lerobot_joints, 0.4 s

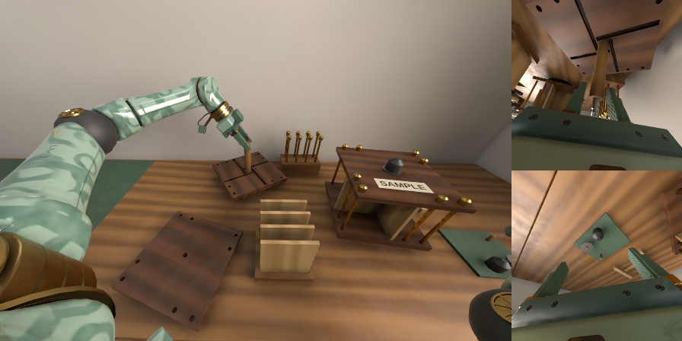R joints 88 -17 43 76 87 134 95, 697 -323 903, 34 -1 -94, 1 100 -1, 110. L joints 116 65 -93 76 -86 84 107, 638 387 930, 33 -48 -81, 83 56 1, 37. Torso joints 169. Base. Head 36 37. Camera 218 51 1214, 65 47 -60, 58 -81 0
{"right_j1.pos": 87.5, "right_j2.pos": -16.8, "right_j3.pos": 43.4, "right_j4.pos": 75.9, "right_j5.pos": 86.5, "right_j6.pos": 133.5, "right_j7.pos": 94.6, "right_grip.pos": 100, "left_j1.pos": 115.9, "left_j2.pos": 65.0, "left_j3.pos": -92.6, "left_j4.pos": 75.8, "left_j5.pos": -86.2, "left_j6.pos": 83.9, "left_j7.pos": 107.5, "left_grip.pos": 34, "t1.pos": 169.0, "forward.pos": 0.0, "left.pos": 0.0, "turn_left.pos": 0.0, "pan.pos": 35.6, "tilt.pos": 36.8}

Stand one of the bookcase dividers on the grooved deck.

{"right_j1.pos": 87.5, "right_j2.pos": -16.8, "right_j3.pos": 43.4, "right_j4.pos": 75.9, "right_j5.pos": 86.5, "right_j6.pos": 133.6, "right_j7.pos": 94.6, "right_grip.pos": 100, "left_j1.pos": 118.3, "left_j2.pos": 65.9, "left_j3.pos": -92.4, "left_j4.pos": 75.5, "left_j5.pos": -87.3, "left_j6.pos": 87.5, "left_j7.pos": 106.3, "left_grip.pos": 34, "t1.pos": 169.0, "forward.pos": 0.0, "left.pos": -0.1, "turn_left.pos": 0.0, "pan.pos": 35.6, "tilt.pos": 36.8}
